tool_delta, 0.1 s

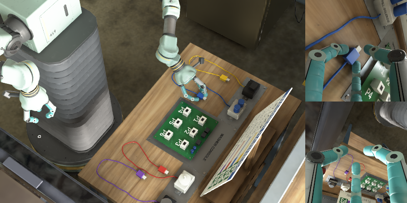R -420 1417 850, 0 100 0, 58 0 81, 34, tips 0 -26 147, 21 12 147, -21 12 147. L 166 1679 1096, 60 68 -43, 56 -73 -39, 33, tips 0 25 147, 21 -12 146, -21 -12 147. Base. Camera 1701, -2 84 53, 100 2 0

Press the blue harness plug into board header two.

R500500500500500500501t500499500i500500500m500500500 L501499501500500500491t500497499i497501499m503502499 B500500500
